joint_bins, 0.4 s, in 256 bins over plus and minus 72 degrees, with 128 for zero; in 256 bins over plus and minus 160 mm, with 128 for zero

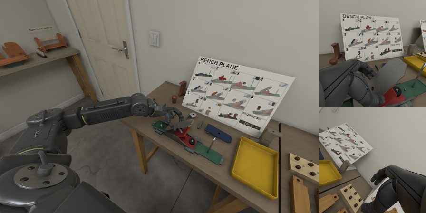R joints 133 116 -120 129 76 -47 7, 432 -399 1041, 41 9 -91, 89 19 42, 52, tips 11 7 104, 18 72 105, 3 72 105, -8 31 50, -17 32 45. L joints 43 64 -53 119 72 -39 53, 486 137 941, -8 -67 -74, -99 14 -1, 45, tips 13 -10 105, 20 -67 105, 6 -67 105, -8 -36 47, -18 -35 43. Torso joints 698. Base. Camera 126 39 1375, 66 35 -67, 47 -88 0

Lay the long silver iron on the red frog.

128 128 128 128 128 128 128 164 128 128 128 128 128 128 128 128 128 128 128 128 128 128 128 127 126 127 128 125 128 130 95 128 128 128 128 128 128 128 128 128 128 128 128 128 128 128 128 128 128 128
